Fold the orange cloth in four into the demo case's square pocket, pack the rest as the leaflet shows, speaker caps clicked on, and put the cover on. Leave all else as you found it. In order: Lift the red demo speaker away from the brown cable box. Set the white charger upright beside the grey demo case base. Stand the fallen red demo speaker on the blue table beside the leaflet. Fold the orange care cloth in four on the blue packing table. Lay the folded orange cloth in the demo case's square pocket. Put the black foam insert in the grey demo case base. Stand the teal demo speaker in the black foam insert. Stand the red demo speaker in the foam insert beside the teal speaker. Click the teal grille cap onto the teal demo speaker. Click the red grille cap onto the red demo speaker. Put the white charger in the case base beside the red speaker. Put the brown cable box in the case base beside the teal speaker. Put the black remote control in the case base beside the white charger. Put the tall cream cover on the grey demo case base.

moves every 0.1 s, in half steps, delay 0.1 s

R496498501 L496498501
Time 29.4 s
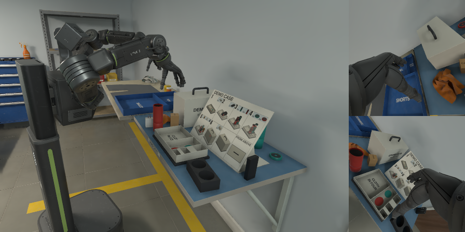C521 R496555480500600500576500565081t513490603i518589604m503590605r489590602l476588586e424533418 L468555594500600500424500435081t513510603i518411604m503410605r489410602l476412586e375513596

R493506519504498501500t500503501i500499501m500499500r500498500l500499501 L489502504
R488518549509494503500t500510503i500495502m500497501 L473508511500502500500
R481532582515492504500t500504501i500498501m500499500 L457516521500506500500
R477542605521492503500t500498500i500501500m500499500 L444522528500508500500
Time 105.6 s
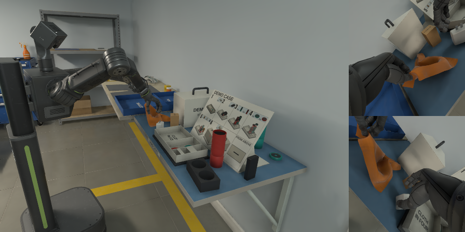C521 R471613555501600496581501559045t513511604i518567605m504568605r490568602l477570591e440532477 L457610595511599501401511491000t513465605i517453605m504455607r490460603l477459592e360568625

R523562543506496501500 L491494518501506496500
R512538524 L494496513500504498500
R504518511504498499500
hold
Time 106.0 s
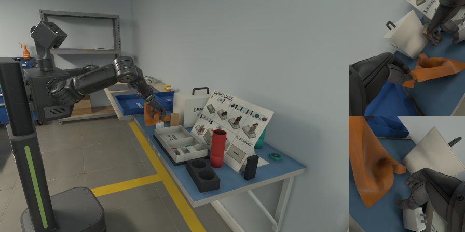C521 R476625564500600499580501560045t513511604i518567605m504568605r490568602l477570591e444540487 L456609599514599501401514495000t513465605i517453605m504455607r490460603l477459592e357568628

hold
hold
R497474480502498500500
R494448463506496499500
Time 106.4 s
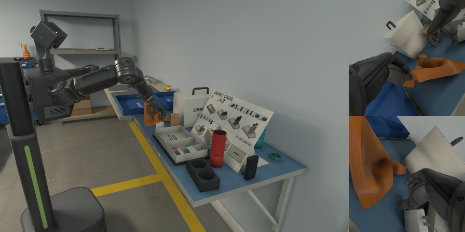C521 R476625564500600500580500560045t513511604i518567605m504568605r490568602l477570591e445541486 L456609599514599501401514495000t513465605i517453605m504455607r490460603l477459592e357568628

R490422441511494502500
R488410429515492506500
R486410417518490509500
R483418410520488509500
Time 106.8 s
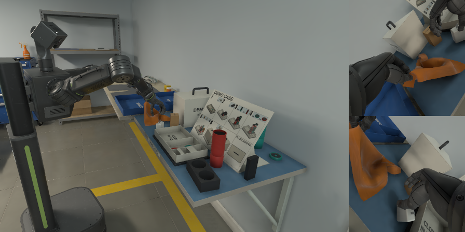C521 R475615556499600505578498563045t513511604i518567605m504568605r490568602l477570591e441537473 L456609599514599501401514495000t513465605i517453605m504455607r490460603l477459592e357568628

R477438398521484503500
R474458393519478495500e445620343
R475482401516472485500e443676357
R479500414513470480500
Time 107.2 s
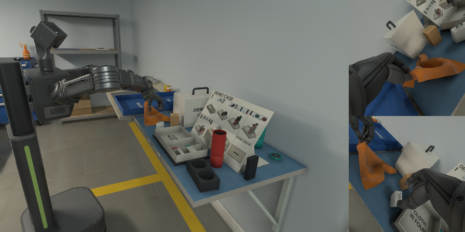C521 R472603539496598517572491569045t513511604i518567605m504568605r490568602l477570591e433547446 L456609599514599501401514495000t513465605i517453605m504455607r490460603l477459592e357568628

R486514427510468476500
R491522435508470474500
R494528438507476479500
R494530442506484485500
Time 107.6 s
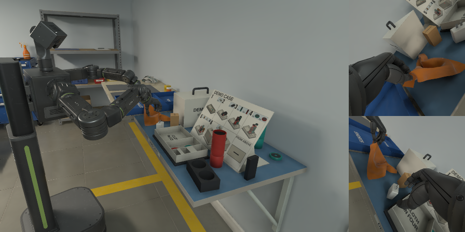C521 R471604525506596526554475580045t513511604i518567605m504568605r490568602l477570591e420592431 L456609599514599501401514495000t513465605i517453605m504455607r490460603l477459592e357568628

R495522460503490491500
R498512478
hold
hold
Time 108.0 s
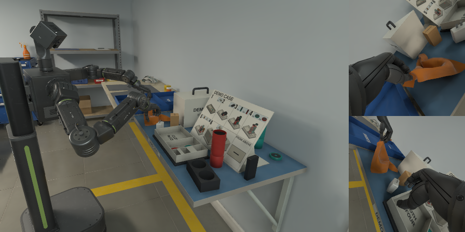C521 R471608519510595529548470582045t513511604i518567605m504568605r490568602l477570591e415600431 L456609599514599501401514495000t513465605i517453605m504455607r490460603l477459592e357568628

hold
hold
R494498503
R493498509502500502500e505504507
R489500520503500504500e512504512
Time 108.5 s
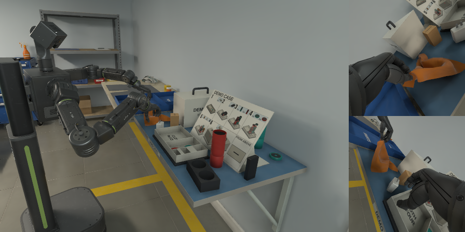C521 R471608518510595528548471582045t513511604i518567605m504568605r490568602l477570591e415600431 L456609599514599501401514495000t513465605i517453605m504455607r490460603l477459592e357568628

R485502533503498508500e519508517 L496498501
R479504546502498510500e526506522
R475502557502498512500e531506525
R468502564502496512500e536502532
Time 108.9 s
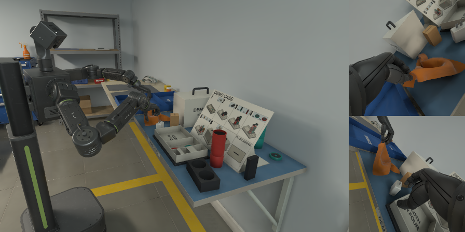C521 R468609524505595530549472583045t513511604i518567605m504568605r490568602l477570591e419601435 L456609599514599501401514495000t513465605i517453605m504455607r490460603l477459592e357568628

R463502571502496514500e541500536
R458502576500496514500e545494539
R453500581498498514500e550488544
R451500579496500513500e550484546
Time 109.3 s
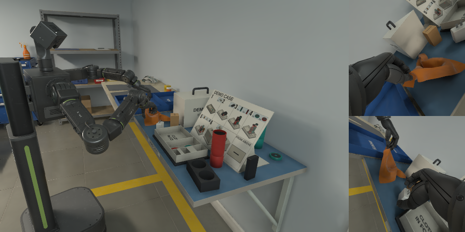C521 R463609535497595530549475583045t513511604i518567605m504568605r490568602l477570591e424601439 L455609599514599501401514495000t513465605i517453605m504455607r490460603l477459592e357568628

R448498576496500511500e551478548
R449500569493502509500e548472547
R451502561491504508500e548460545
R456502552489508506500e546452543
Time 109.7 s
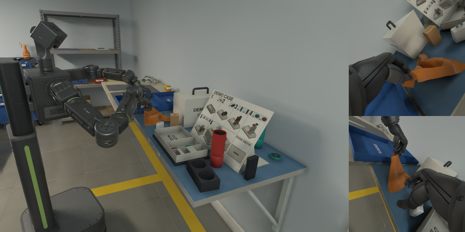C521 R454610548491596527551482584045t513511604i518567605m504568605r490568602l477570591e432597447 L456609599514599501401514495000t513465605i517453605m504455607r490460603l477459592e357568628

R460504541487512504500e543446539
R469506530486516500500e538440532
R479508518488520498500e531438527
R489508506489522496500e524434520
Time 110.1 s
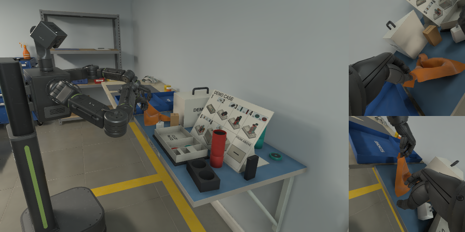C521 R447611556490598519557490582045t513511604i518567605m504568605r490568602l477570591e440588454 L456609599514599501401514495000t513465605i517453605m504455607r490460603l477459592e357568628

R497508494489526496500e518434511
R506506487491528493500e513432506
R511506480493528493500e507438507
R516504477494528491500e504444501
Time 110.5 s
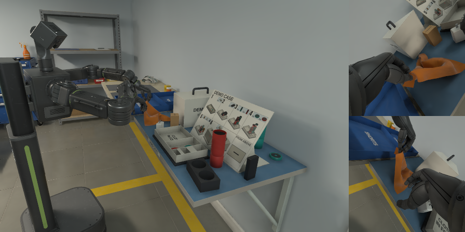C521 R447613555496599514570493571045t513511604i518567605m504568605r490568602l477570591e443574457 L456609599514599501401514495000t513465605i517453605m504455607r490460603l477459592e357568628

R518502473495528493500
R521500470497528492500
R519500470499526494500
R520498472499522494500
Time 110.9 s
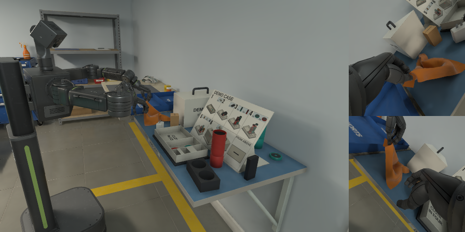C521 R451613551502599512579491560045t513511604i518567605m504568605r490568602l477570591e443570456 L455609599514599501401514495000t513465605i517453605m504455607r490460603l477459592e357568628

R516498475501518494500
R513496480501514494500
R508498485501512496500e496430501 Le502502500
R503498491e499428504
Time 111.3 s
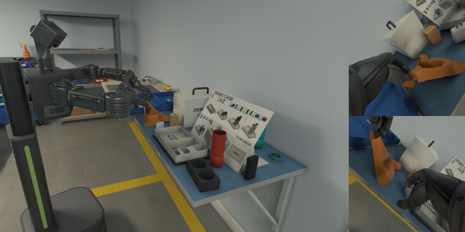C521 R455613546507599512586488550045t513511604i518567605m504568605r490568602l477570591e442569454 L456609599514599501401514495000t513465605i517453605m504455607r490460603l477459592e357568628

hold
hold
hold
hold
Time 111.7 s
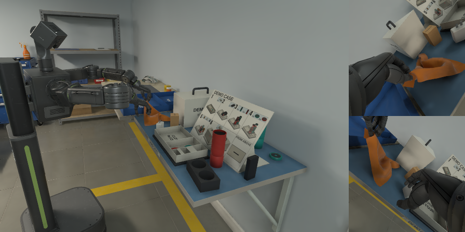C521 R455613546508599512587487548045t513511604i518567605m504568605r490568602l477570591e442561454 L455609599514599501401514495000t513465605i517453605m504455607r490460603l477459592e357568628

R498498500
R499498504
R504500526496504503500
R508504549491508506500
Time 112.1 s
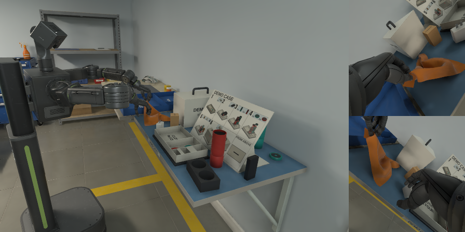C521 R455613546507599512587488547045t513511604i518567605m504568605r490568602l477570591e442561455 L455609599514599501401514495000t513465605i517453605m504455607r490460603l477459592e357568628

R514506569487510508500
R513508577487510508500
R513508577489510508500e523472610
R512512571489510508500e514464605
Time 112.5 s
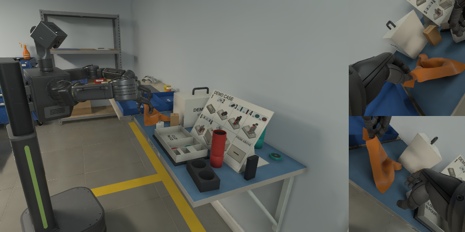C521 R458615559503600504590496543045t513511604i518567605m504568605r490568602l477570591e448557473 L456609599514599501401514495000t513465605i517453605m504455607r490460603l477459592e357568628

R509522553493508505500e508476584
R506536534494506503500e506496560
R503546516
R501550504
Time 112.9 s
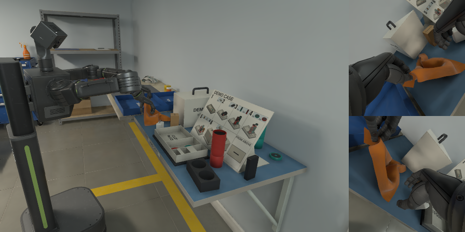C521 R459619566500600500592500539045t513511604i518567605m504568605r490568602l477570591e448553483 L455609599514599501401514495000t513465605i517453605m504455607r490460603l477459592e357568628

R498550500
R496550499
R496550499
R498548500
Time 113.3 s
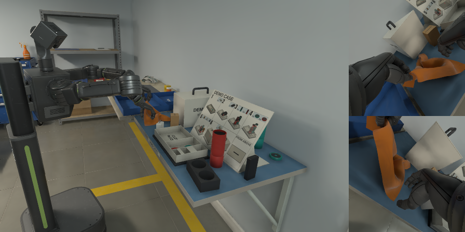C521 R459628566500600499592500539045t513511604i518567605m504568605r490568602l477570591e449558486 L455609599514599501401514495000t513465605i517453605m504455607r490460603l477459592e357568628

R497542505
R494536511
R491526516e502510524
R490520514e500506526
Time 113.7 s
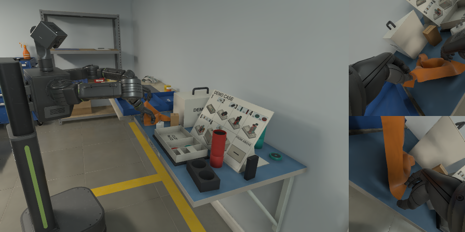C521 R459636567500600499592500539045t513511604i518567605m504568605r490568602l477570591e450562488 L456609599514599501401514495000t513465605i517453605m504455607r490460603l477459592e357568628

R493510509
hold
hold
R498500500
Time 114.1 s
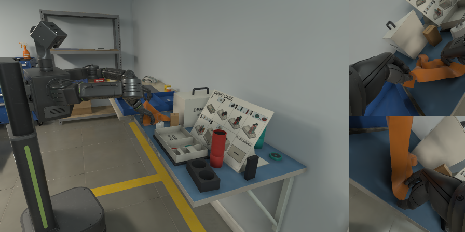C521 R458638569500600500592500539044t513511604i518567605m504568605r490568602l477570591e450563491 L455609599514599501401514495000t513465605i517453605m504455607r490460603l477459592e357568628

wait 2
Rt500505500i500495500m500495500r500495500l500494500
hold
Rt500505500i500495500m500495500r500495500l500494500
Rt500504500i500495500m500495500r500494500l500494500
Rt500504500m500495500r500494500l500495500
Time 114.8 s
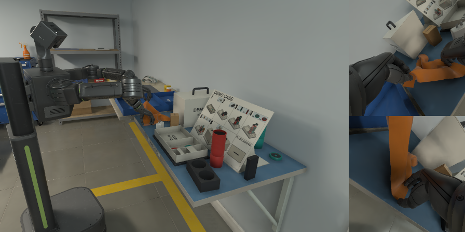C521 R458638569500600500592500539036t513515604i518563605m504564605r490563602l477564591e450563491 L455609599514599501401514495000t513465605i517453605m504455607r490460603l477459592e357568628

R498502498t500504500i500495500m500495500r500494500l500495500
R498504500t500504500i500495500m500495500r500494500l500495500
Rt500504500i500495500m500495500r500494500l500495500
Rt500504500i500495500m500495500r500494500l500495500
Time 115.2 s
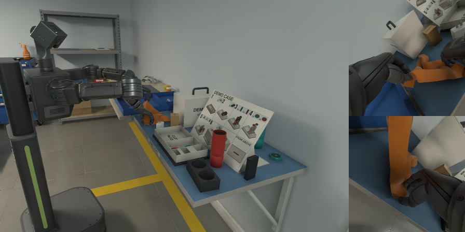C521 R458638569500600500592500539027t513520604i518559605m504558605r490556603l477557591e450563491 L455609599514599501401514495000t513465605i517453605m504455607r490460603l477459592e357568628

R496504499t500505500i500494500m500495500r500494500l500496500
Rt500505500i500494500m500495500r500494500l500496500
Rt500505500i500497500m500495500r500494500l500496500
Rt500505500i500498499m500495500r500494499l500496500
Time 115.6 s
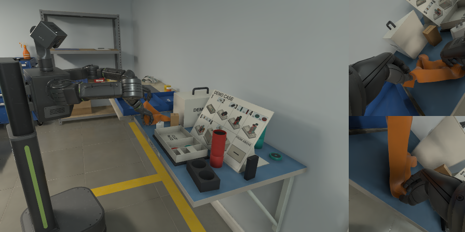C521 R458638569501600500592499539017t513525605i518557606m504552605r490548603l477552591e450563491 L455609599514599501401514495000t513465605i517453605m504455607r490460603l477459592e357568628

Rt500505500m500495500r500494499l500496500
Rt499505500m500495500r500494500l500496500
Rt499506500m500494500l500495500
Rt500507500i500499500m500494500r500497500l500495500
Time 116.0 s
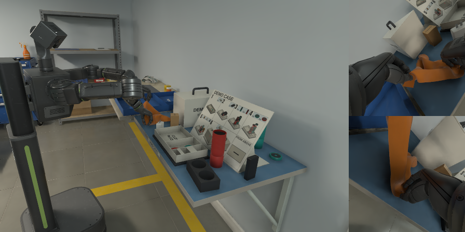C521 R458638569500600500592500539010t513529605i518556605m504547606r490541602l477547592e450563491 L455609599514599501401514495000t513465605i517453605m504455607r490460603l477459592e357568628

R498504498t500507499m500499499l500495500
Rt500508499
Rt500508498i500498500m500497499r500505500l500502500
Rt501513495i500494499m500495499l501504500
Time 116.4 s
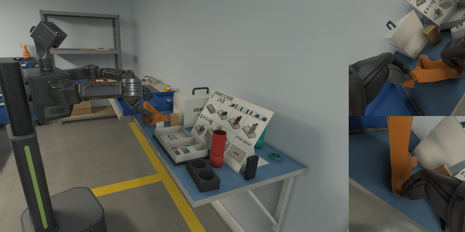C521 R458638569500600500592500539003t513535605i517556605m504545605r490538602l476541592e450563491 L455609599514599501401514495000t513465605i517453605m504455607r490460603l477459592e357568628

Rt502519491i500490497m500493498
Rt502519490i500489496m500493497r500501500
Rt501513493
Ri499491497
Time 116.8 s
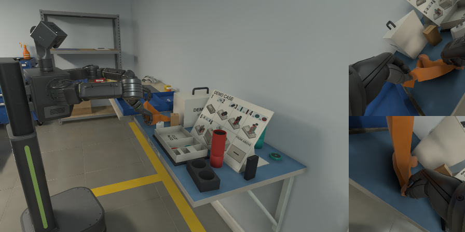C521 R458638569500600500592500539000t514547601i518552605m503539604r490543602l477545592e450563491 L456609599514599501401514495000t513465605i517453605m504455607r490460603l477459592e357568628

hold
hold
hold
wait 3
R503480491502496498500 L498486502502500498500
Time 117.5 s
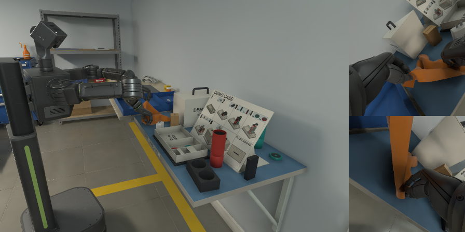C521 R458638569500600500592500539000t513548600i518553605m503538603r490543602l477545592e450563491 L455609599514599501401514495000t513465605i517453605m504455607r490460603l477459592e357568628

R508456485503492495500 L499474504
R513436480505488491500 L499462508501500496500
R512428478505486491500 L499460508
R515428479505488491500 L499460508499500496500
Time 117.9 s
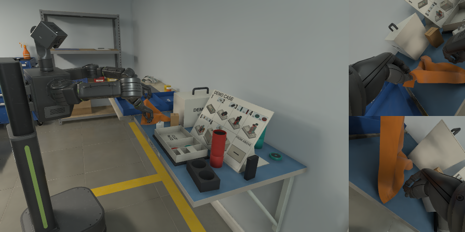C521 R460629566504600502590495544000t513548600i518553605m503538603r490543602l477545592e449559484 L456604600516599501401516495000t513465605i517453605m504455607r490460603l477459592e356566628

R515430481503488491500e490470455 L501462508
R515436481503490493500e489472459 L501464508499500496500
R513442484503490493500 L499468508
R508460488 L497478505
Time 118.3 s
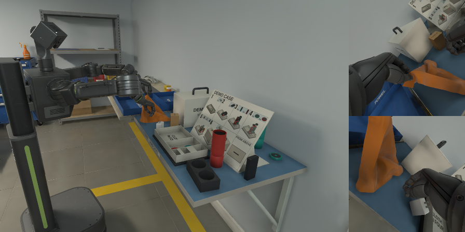C521 R464618563508600505586491550000t513548600i518553605m503538603r490543602l477545592e448555476 L456598602517598501402517495000t513465605i517453605m504455607r490460603l477459592e356564628

Rt501501500i500495499m500501501
Rt500493503i500499500m500503501
Ri500499500
Ri500499500l500499500
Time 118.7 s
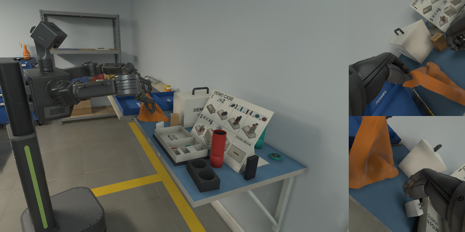C521 R464616562509599505585490551000t514544602i518553605m503539604r490543602l477545592e447554474 L456597602517598501402517495000t513465605i517453605m504455607r490460603l477459592e355563628

hold
Rt499497501
hold
hold
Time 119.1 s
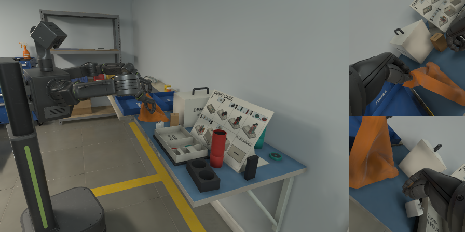C521 R464616562509599505585490551000t514543602i518553605m503539604r490543602l477544592e447554474 L456597602517598501402517495000t513465605i517453605m504455607r490460603l477459592e355563628

Ri500498500
hold
hold
R491492481500498498500t499496501i499501499m500504501r500502500l499502501 L498476486500496500500e509480490
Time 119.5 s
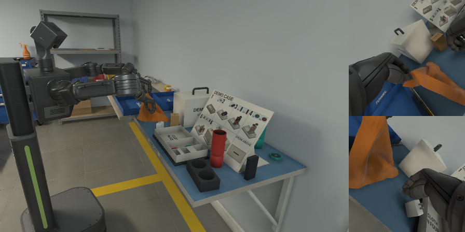C521 R464616562509599505585490551000t514543602i518552606m503539604r490543602l477544592e447554474 L456597602517598501402517495000t513465605i517453605m504455607r490460603l477459592e355563628

R484486464502498498500t498484503i500507500m499514503r499510501l499509501 L497456470500492500500
R477480445501496496500t498472502i500513500m500522502r500519501l499519501 L498440454500488500500
R475476435t498472501i500513500m500523500r500521500l500521500 L497440444500486500500
R474478431501496496500t500482500m501515499 L502448439500488500500
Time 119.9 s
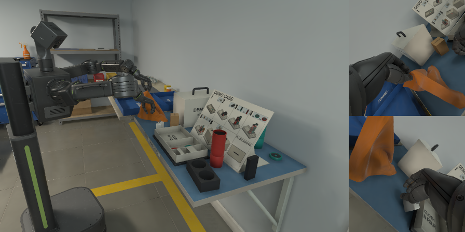C521 R462614556510599506584488552023t512524605i518562605m503556606r489556603l476557593e446555468 L457590597517598502402517490000t513465605i517453605m504455607r490460603l477459592e357559626

R476480431502496498500m500508500r500508499l501509499 L503456437500488498500
R478482431502494498500m500503500l501504499 L507468434500490500500
R482484430500494498500 L507476432500492500500
R486488429500492500500 L508480430500492500500
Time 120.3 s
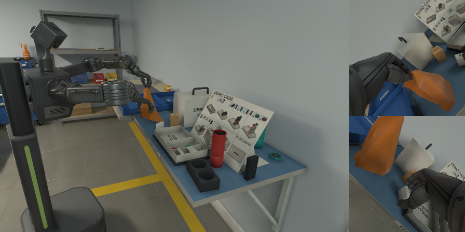C521 R459610544512599508583486554044t512511605i518567605m503567605r489568602l477569592e441558454 L458583586517598503403517483000t513465605i517453605m504455607r490460603l477459592e362554620

R490494431500490500500 L508482430500492498500e532478450
R494496438500492500500 L509484434500492498500e528480451
R496498452500494500500 L506488440e523474454
R497498470498496500500 L504492461500496500500
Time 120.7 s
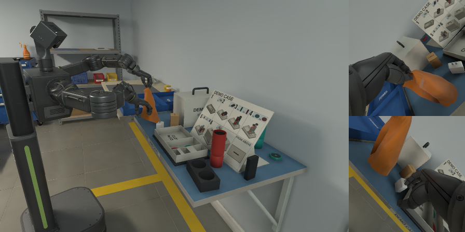C521 R458609531512599509580485559044t512511605i518567605m503567605r489568602l477570592e431567437 L461580572517598504404518479000t513465605i517453605m504455607r490460603l477459592e368549610

hold
hold
hold
hold
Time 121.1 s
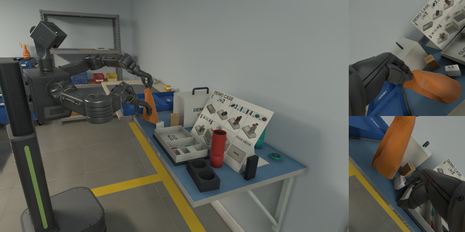C521 R458609529511599508579486560044t512511605i518567605m503567605r489568602l477570592e430568436 L461579570517598504404518478000t513465605i517453605m504455607r490460603l477459592e369548608

hold
hold
hold
hold
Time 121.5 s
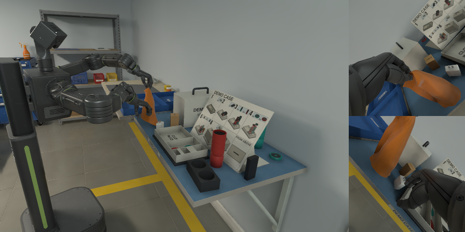C521 R458609529511599508579486560044t512511605i518567605m503567605r489568602l477570592e430568436 L461579570517598504404518478000t513465605i517453605m504455607r490460603l477459592e369548608

hold
hold
hold
hold
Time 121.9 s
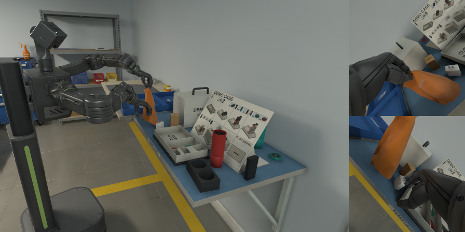C521 R458609529511599508579486560044t512511605i518567605m503567605r489568602l477570592e430568436 L461579570517598504404518478000t513465605i517453605m504455607r490460603l477459592e369548608

hold
hold
hold
hold
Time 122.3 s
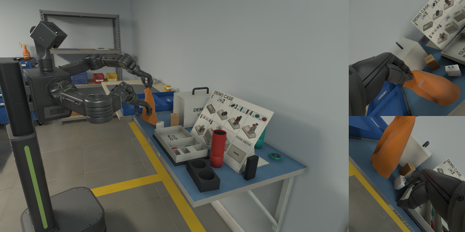C521 R458609529511599508579486560044t512511605i518567605m503567605r489568602l477570592e430568436 L461579570517598504404518478000t513465605i517453605m504455607r490460603l477459592e369548608

hold
hold
hold
hold
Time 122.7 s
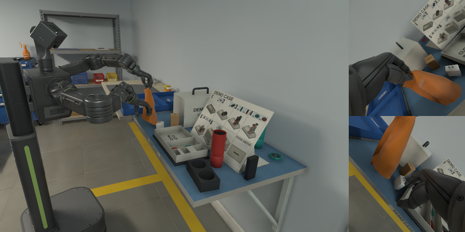C521 R458609529511599508579486560044t512511605i518567605m503567605r489568602l477570592e430568436 L461579570517598504404518478000t513465605i517453605m504455607r490460603l477459592e369548608

hold
hold
hold
hold
hold
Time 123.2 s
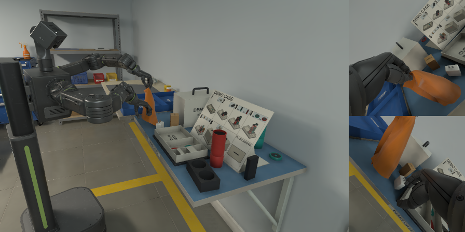C521 R458609529511599508579486560044t512511605i518567605m503567605r489568602l477570592e430568436 L461579570517598504404518478000t513465605i517453605m504455607r490460603l477459592e369548608

hold
hold
R511492518500488500500 L486504511500506500500
R526486536500476500500 L475510520500510500500
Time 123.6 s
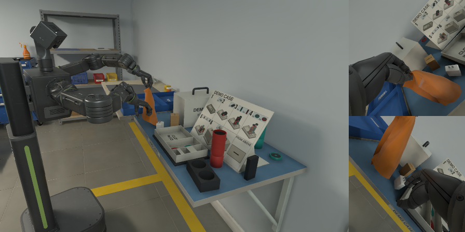C521 R458609529511599508579486560044t512511605i518567605m503567605r489568602l477570592e430568436 L461579570517598504404518478000t513465605i517453605m504455607r490460603l477459592e369548608

R539484550498462498500 L466516528500514500500
R541486552498456498500 L465516530500514500500
R543492548499454496500 L463518531500516500500
R542494544500454498500e524474534 L462518529500516500500
